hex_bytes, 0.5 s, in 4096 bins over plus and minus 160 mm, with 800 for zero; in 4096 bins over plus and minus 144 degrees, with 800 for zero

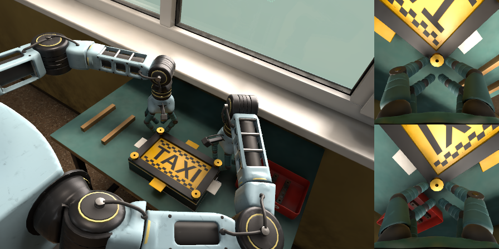R 179 650 488, 0 100 0, -36 0 93, 29, tips 18 -23 131, 19 22 131, -19 11 128, -19 -10 128. L -27 651 621, 0 100 0, -99 0 -16, 29, tips 18 23 131, 19 -22 131, -19 -10 128, -19 11 128. Base. Camera 731, 7 72 69, 100 -10 0

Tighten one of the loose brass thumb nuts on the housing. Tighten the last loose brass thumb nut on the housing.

8828D67FB7FF805491AF48008008008007FF80080086781A80078D81E87E8D57FE7FF7FD48EAD98008008008007FE7FF80079482080086D820800800800
